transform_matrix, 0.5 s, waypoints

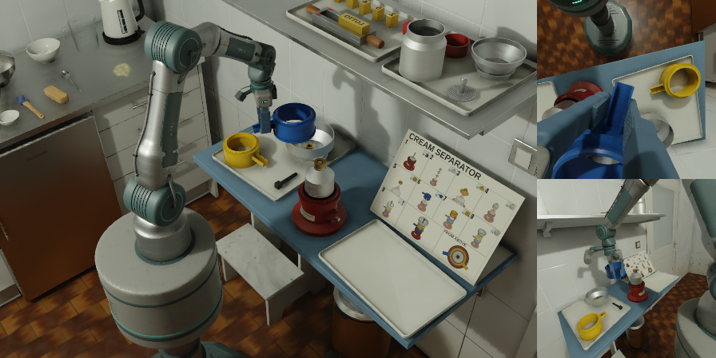R 463 209 287, 0 -2 -100, 32 95 -2, 25. Base. Camera -201 -1200 1449, 32 67 -67, 89 -46 -4
matrix: -0.949 0.316 -0.001 0.463 0.316 0.948 -0.021 0.209 -0.005 -0.020 -1.000 0.287; gripper: 0.025
base: 0.000 0.000 0.000

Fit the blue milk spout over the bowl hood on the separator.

matrix: -0.623 0.782 0.008 0.501 0.782 0.623 0.001 0.120 -0.004 0.007 -1.000 0.287; gripper: 0.017
